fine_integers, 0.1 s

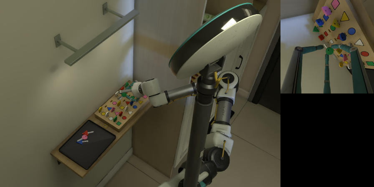R 699 -212 115, 69 6 -72, -45 82 -36, 32, tips 0 -22 199, 20 11 199, -20 10 199. Base. Camera -318 538 1514, 51 -43 -74, -62 -78 3
69915,-21180,11477,-7427,22707,-2199,3203,0,-2171,19874,1993,1075,19904,-2041,1037,19919,0,0,0

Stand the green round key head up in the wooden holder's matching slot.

72494,-23969,11233,-13426,19013,-4882,2947,0,-2154,19869,1779,1053,19865,-1815,1092,19845,0,4,-1
